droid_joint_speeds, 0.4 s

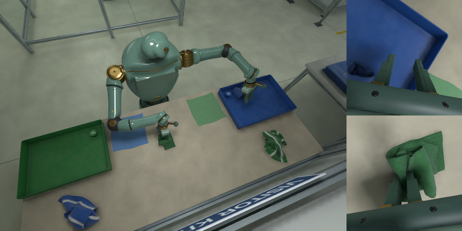R joints 83 22 -80 107 101 -118 34, 492 -51 34, 21 -1 -98, 98 -5 21, 10. L joints 135 94 -110 99 108 -94 53, 478 585 175, 40 13 -91, 33 -94 1, 36. Torso joints 231. Base. Camera 857 -163 1094, -42 19 -89, 34 94 4

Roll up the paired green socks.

[0.15, -0.01, 0.03, -0.14, 0.50, -0.06, -0.05, 0.93, 0.00, 0.00, 0.00, 0.00, 0.00, 0.00, 0.00, 0.67, 0.000, 0.000, 0.000, 0.000]
